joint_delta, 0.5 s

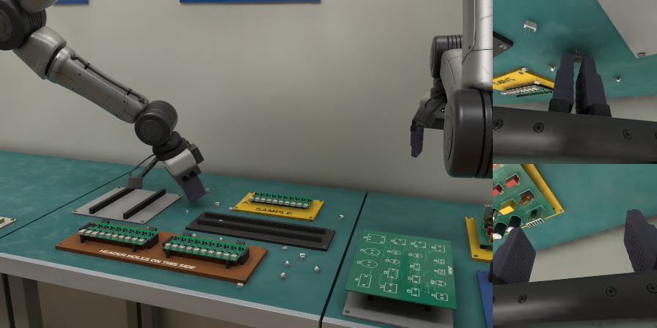R joints -31 4 -3 138 -1 -99 20, 215 -239 953, 13 -4 -99, 26 97 0, 94. L joints -4 60 -68 115 2 -34 31, 186 251 829, 28 -33 -90, 76 65 0, 7. Torso joints 540. Base. Camera -724 -172 1186, 91 31 -28, 32 -95 0

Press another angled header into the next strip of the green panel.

R500500500501500499500500 L336534567601387354703498
